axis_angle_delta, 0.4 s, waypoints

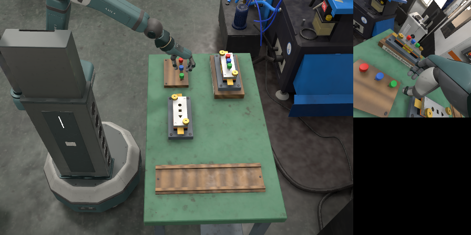R 29 -517 113, 0 0 -100, -10 -100 0, 32, tips 15 23 125, 24 70 125, 6 70 125. Base. Camera -1037 -510 1171, 60 1 -80, 2 -100 1

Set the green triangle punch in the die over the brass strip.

position: -0.1 0.0 0.0; rotation: -0.01 -0.97 0.23 0.2; thumb: 0.0 0.0 0.0; index: 0.0 0.0 0.0; middle: 0.0 0.0 0.0
base: 1.9 0.0 0.0
